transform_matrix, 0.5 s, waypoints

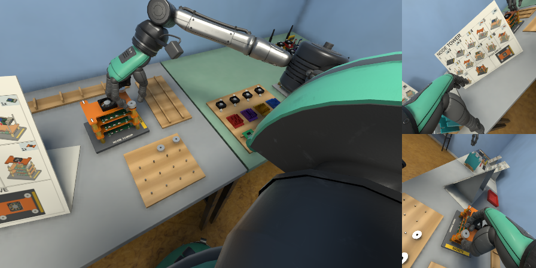R 491 -229 126, 0 1 -100, 30 95 1, 27, tips 14 26 124, 24 67 125, 7 68 125, -10 40 64, -22 40 56. L 383 371 213, 0 0 -100, -88 48 0, 96, tips 15 12 123, 21 -106 124, 4 -106 125, -13 -107 122, -28 -104 102. Base. Head -46 46. Camera 111 -58 483, 38 -50 -78, -71 -70 9
right matrix: -0.955 0.297 0.005 0.491 0.297 0.955 0.013 -0.229 -0.001 0.014 -1.000 0.126; gripper: 0.027; thumb: 0.014 0.026 0.124; index: 0.024 0.067 0.125; middle: 0.007 0.068 0.125; ring: -0.010 0.040 0.064; little: -0.022 0.040 0.056
left matrix: -0.475 -0.880 -0.003 0.383 -0.880 0.475 0.001 0.371 0.000 0.003 -1.000 0.213; gripper: 0.096; thumb: 0.015 0.012 0.123; index: 0.021 -0.106 0.124; middle: 0.004 -0.106 0.125; ring: -0.013 -0.107 0.122; little: -0.028 -0.104 0.102
base: 0.000 0.000 0.000
head: -0.799 0.804

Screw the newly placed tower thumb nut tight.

right matrix: -0.780 -0.625 -0.015 0.491 -0.625 0.780 0.016 -0.227 0.002 0.022 -1.000 0.121; thumb: 0.015 0.026 0.125; index: 0.024 0.068 0.125; ring: -0.010 0.040 0.066; little: -0.022 0.040 0.059
left matrix: -0.476 -0.880 -0.003 0.383 -0.880 0.476 0.001 0.372 0.001 0.003 -1.000 0.213
